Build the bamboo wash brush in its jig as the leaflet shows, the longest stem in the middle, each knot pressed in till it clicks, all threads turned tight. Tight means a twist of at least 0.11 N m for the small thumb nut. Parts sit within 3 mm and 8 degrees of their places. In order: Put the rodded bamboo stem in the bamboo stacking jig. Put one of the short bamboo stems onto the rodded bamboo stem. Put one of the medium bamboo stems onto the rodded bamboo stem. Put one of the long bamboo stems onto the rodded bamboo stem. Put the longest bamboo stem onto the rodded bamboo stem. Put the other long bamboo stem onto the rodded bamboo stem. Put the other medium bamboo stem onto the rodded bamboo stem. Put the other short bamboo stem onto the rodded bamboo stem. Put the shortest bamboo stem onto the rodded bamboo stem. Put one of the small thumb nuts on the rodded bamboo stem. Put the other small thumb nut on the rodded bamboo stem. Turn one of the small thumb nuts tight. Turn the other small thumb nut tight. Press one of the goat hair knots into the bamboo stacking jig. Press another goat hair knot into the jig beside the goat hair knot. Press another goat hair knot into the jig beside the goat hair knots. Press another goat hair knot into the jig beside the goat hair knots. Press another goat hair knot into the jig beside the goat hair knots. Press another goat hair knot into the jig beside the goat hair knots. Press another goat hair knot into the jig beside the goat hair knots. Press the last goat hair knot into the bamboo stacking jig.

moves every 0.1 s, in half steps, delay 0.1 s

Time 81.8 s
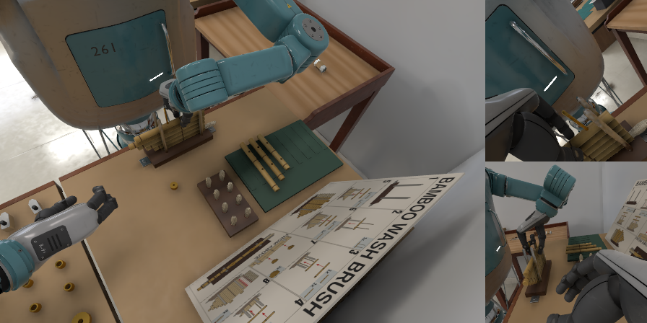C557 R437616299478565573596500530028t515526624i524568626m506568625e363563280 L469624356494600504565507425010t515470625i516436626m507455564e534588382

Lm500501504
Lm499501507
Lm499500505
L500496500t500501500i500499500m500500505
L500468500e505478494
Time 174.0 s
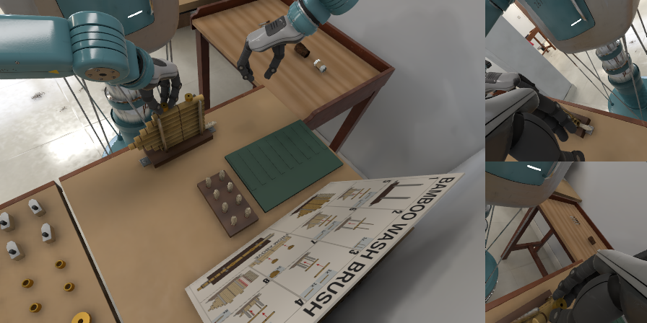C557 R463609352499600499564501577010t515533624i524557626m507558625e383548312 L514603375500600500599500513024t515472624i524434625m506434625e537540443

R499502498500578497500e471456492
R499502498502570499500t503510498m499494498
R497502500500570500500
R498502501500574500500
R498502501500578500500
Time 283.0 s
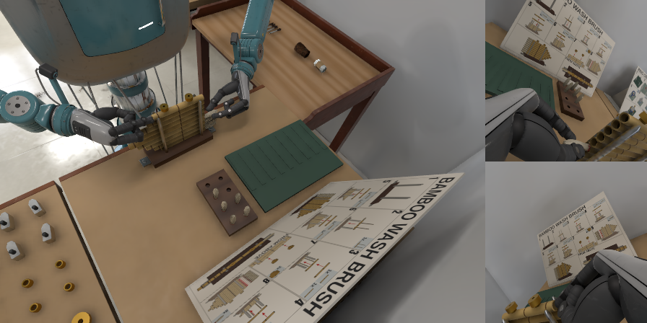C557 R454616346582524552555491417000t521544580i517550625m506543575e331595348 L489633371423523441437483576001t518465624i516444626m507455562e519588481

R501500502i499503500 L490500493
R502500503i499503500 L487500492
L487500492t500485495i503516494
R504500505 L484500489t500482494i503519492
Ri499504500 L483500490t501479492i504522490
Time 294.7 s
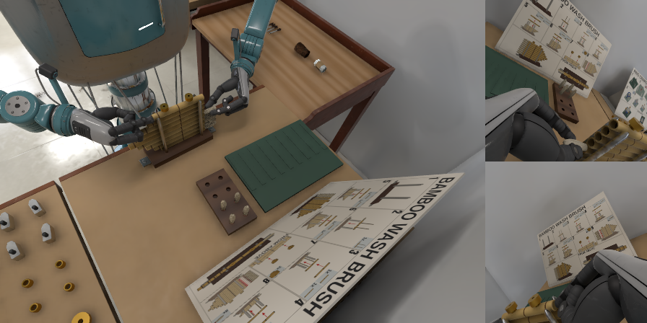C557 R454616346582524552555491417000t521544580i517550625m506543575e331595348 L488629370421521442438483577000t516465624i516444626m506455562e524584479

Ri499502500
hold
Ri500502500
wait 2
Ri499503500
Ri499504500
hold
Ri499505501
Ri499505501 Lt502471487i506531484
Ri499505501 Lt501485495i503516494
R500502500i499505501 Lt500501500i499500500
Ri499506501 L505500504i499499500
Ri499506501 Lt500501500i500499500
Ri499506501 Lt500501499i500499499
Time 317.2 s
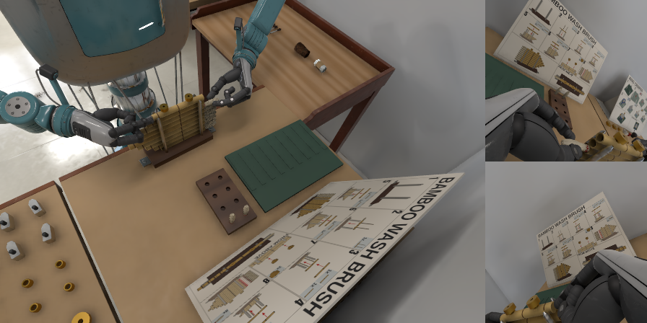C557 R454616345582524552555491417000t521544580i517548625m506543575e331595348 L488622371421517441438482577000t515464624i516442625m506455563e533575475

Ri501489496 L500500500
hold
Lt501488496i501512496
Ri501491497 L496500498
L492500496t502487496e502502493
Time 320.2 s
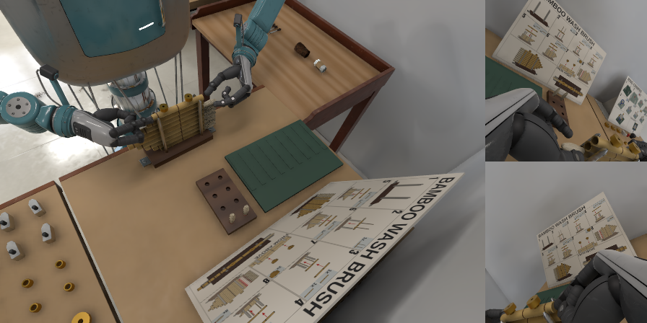C557 R455616345582524552555490417000t521544580i517547624m506543575e332595348 L488620371421517441438482577012t514472624i515434625m506456574e533573475

L506504505500502497500t501500500
Ri501491496 L516508511502504496500
L522510513502506496500
Ri500493497 L521512514502506499500
Ri501491496 L516508511502504499500
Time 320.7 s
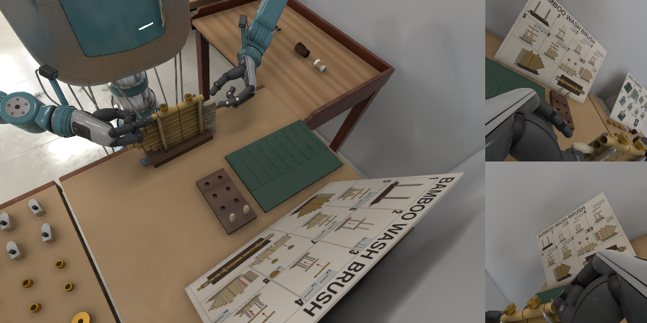C557 R454616345582524552555490417000t521544580i517548625m506543575e331595348 L492622373420520444441483579012t515472624i515434625m506456574e535570475

hold
Ri502490496
hold
hold
Ri502489495 L492500496
L486500491
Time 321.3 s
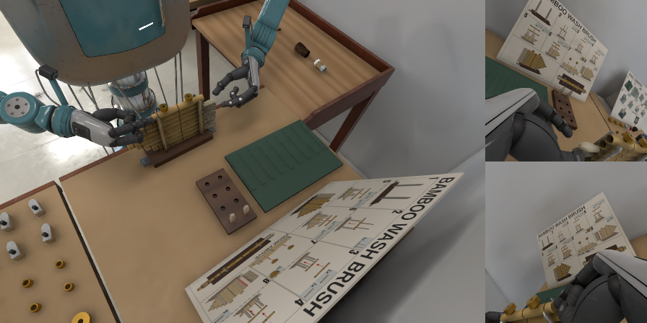C557 R454616345582524552555490417000t521544580i518548625m506543575e331595348 L493622374419520444441483579012t515472624i515434625m506456574e536569475

L482500489
L482498489
Ri501489496 L482500489
Ri501488495 L482500489
L487500492
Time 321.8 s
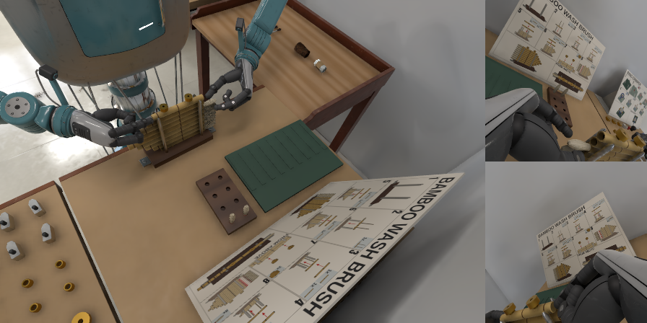C557 R454616345582524552555490417000t521544580i517548625m506543575e331595348 L488623370419520444441483579012t515472624i515434625m506456574e534574474

Ri502489496
hold
hold
Lt500496500i500504500
hold
Lt500496500i500504500
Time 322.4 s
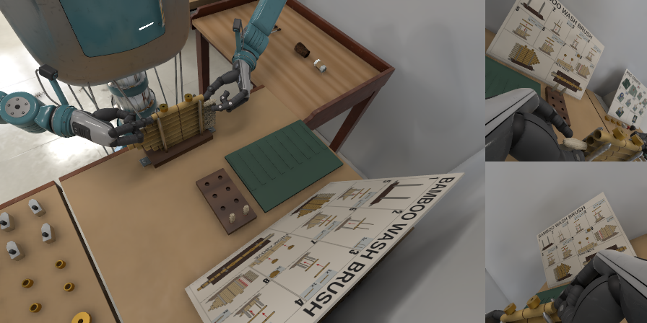C557 R454616345582524552555490417000t521544580i517548625m506543575e331595348 L487623370419520444441483579008t515469624i515437625m506456574e533575474

Lt500497500i500504500
Lt500497500i500504500
Lt500497500i501505500
Lt500501500i501505500
Lt500497499i501504498
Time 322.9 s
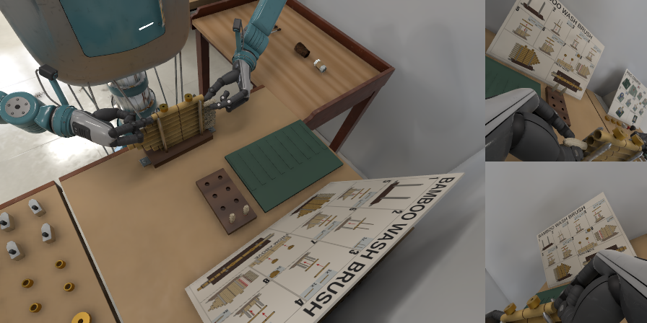C557 R454616345582524552555490417000t521544580i517548625m506543575e331595348 L487623370419520444441483579003t515467624i516442626m506456574e533575474

Lt501486495i502514494m500500498
Lt503475491i504522490m500500497
Lt503473489i505525488m500500497
Lm500500497
Lt503474489i505525488m500500497
Lm500500497
Lm500500497
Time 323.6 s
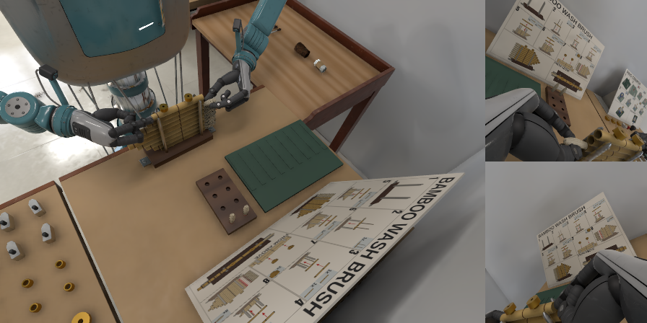C557 R454616345582524552555490417000t521544580i517548625m506543575e331595348 L487623370419520444441483579000t515464624i516444625m507456569e533575474

Lt504472487i506528486m500500497
Lt504471486i506528485m500500497
Lm500500497
R500502507 L496498498m500500497
R502502509 L491498494
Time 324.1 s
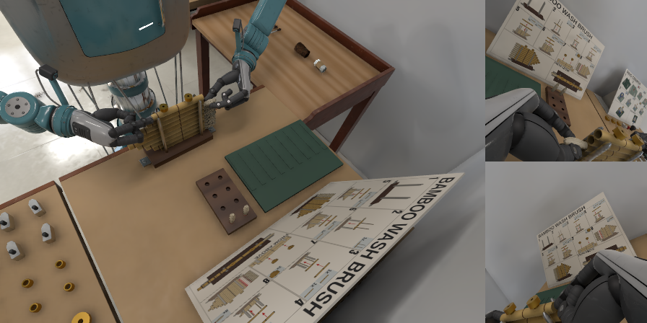C557 R454616345582524552555490417000t521544580i517548625m506543575e332595348 L487623370420520444441483579000t515464623i516444625m507456564e533575474

R504500509 L487498492
R503500510 L486498491
hold
L491498494
R499500508 L496498498
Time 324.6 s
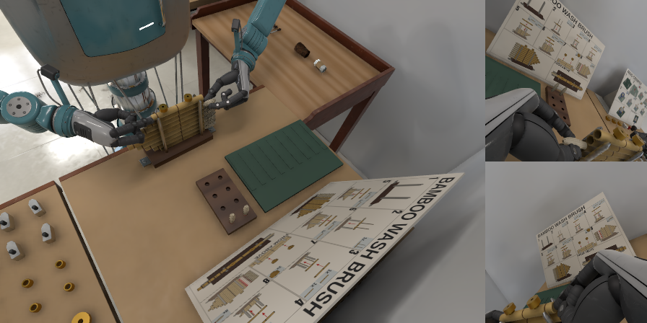C557 R455616345582524551555490417000t521544580i517547624m506543575e332595348 L487623369420521444441482579000t515464623i516444625m507456563e532576474

R496500508 L502498503
R496500505i501491496 L508498507
R496500505 L509500508
hold
hold
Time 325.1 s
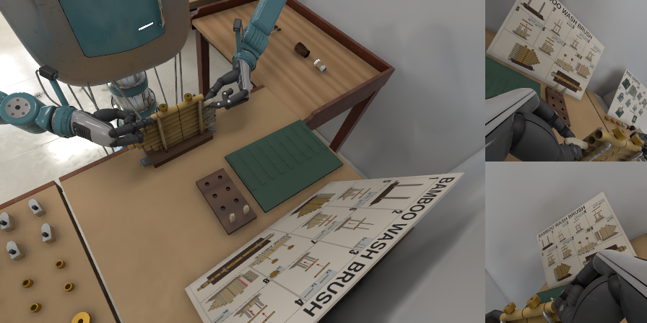C557 R454616345582524552555490417000t521544580i517549625m506543575e332595348 L487623370419520444441483579000t515464623i516444625m507456563e533574474

Ri502488495
L506498505
Lt502482493i503517493m500499500
Lt500497499i500503499m500499500
Lt500501500i500499500m500501500
Ri502488495 Lt500501500i500499500m500501500
Ri502488495 Lt500502500i500499500
Ri502488495 Li500498500
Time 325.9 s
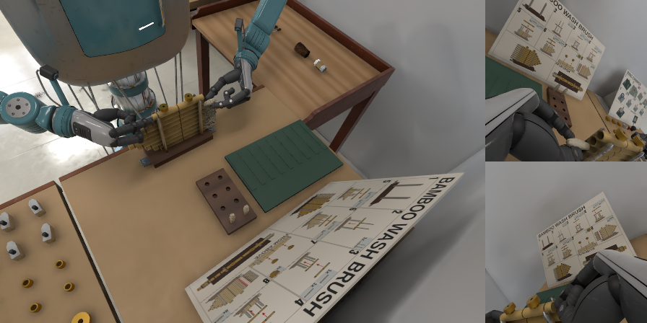C557 R454616345582524552555490417000t521544580i517548625m506543575e332595348 L488622370420520444441483579003t515467624i516441625m507456563e534574474

Lt500505500i499495500m500500502
Li499495500m500500504
hold
Li500498500m499500507
L506498505t500500501
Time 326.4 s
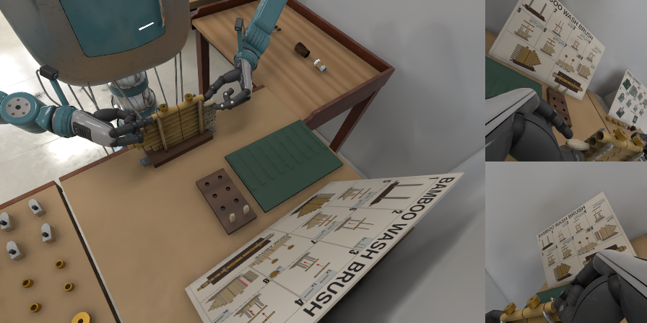C557 R454616345582524552555490417000t521544580i517548625m506543575e332595348 L488622370419520444441483579011t515472624i515435625m507456568e534574474

L528494517502500499500m500500505
L542492519504500495500
L533492500506502488500m500500502
L520494480508504484500
L514496472508504481500
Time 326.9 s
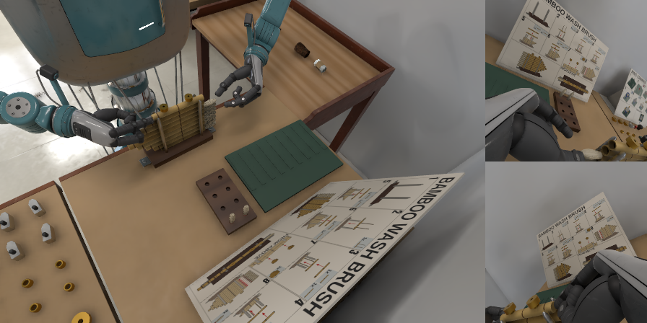C557 R454616345582524552555490417000t521544580i517548625m506543575e332595348 L496621371421529447441484579011t515472625i515435625m506457574e536568475

L514496472508504481500
Ri502488495 L512494473508504481500
L518494464511506474500e464560502
L532496436520508457500
L542494403529510438500
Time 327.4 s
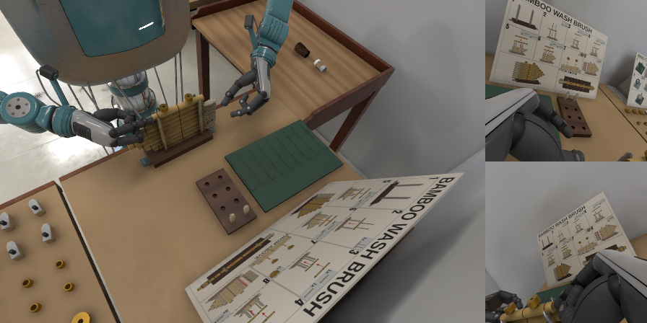C557 R454616345582524552555490417000t521544580i517548625m506543575e332595348 L501621361427553456443489581011t515472625i515435625m506457574e530581473

L541496382534510429500
L531500374536512425500
Ri502488495 L513506370535514424500
L497512370535514424500
L488516371535514426500
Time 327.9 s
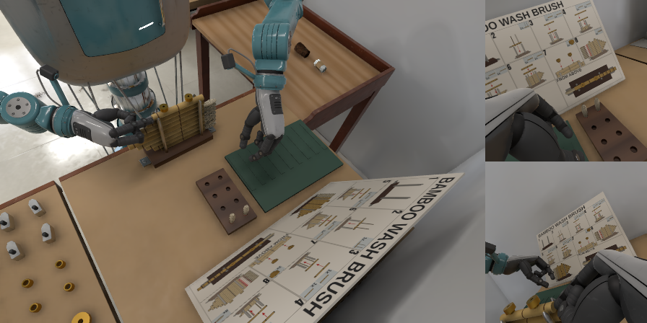C557 R455616345582524552555490417000t521544580i517548624m506543575e332595348 L510624329475596488448497585011t515472625i515435625m506457574e527586426

L484518379533512430500e427452322
L486516405525510444500
L492510436517508460500
L497506470508506477500
hold
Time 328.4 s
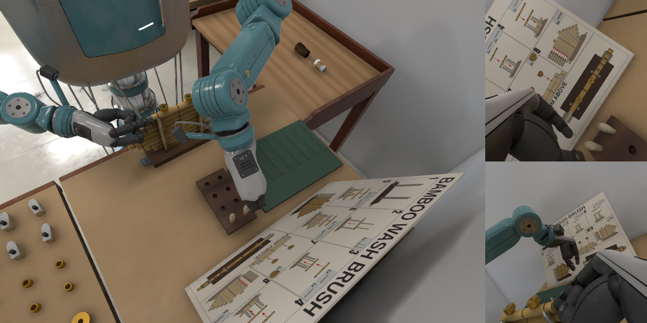C557 R454616345582524552555490417000t521544580i517548624m506543575e332595348 L509627307518598510455499589011t515472625i515435625m506457574e511577395

L500502500499500498500
hold
hold
L498524504
L498546504
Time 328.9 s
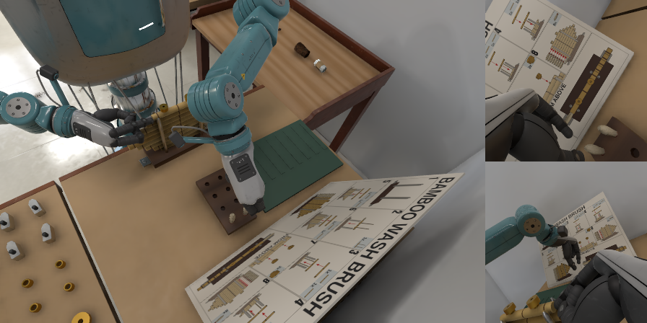C557 R454616345582524552555490417000t521544580i517548624m506543575e332595348 L509629307518598509455500589011t515472625i515435625m506457574e511578395

L500550503
L498540501
L498524501
hold
hold
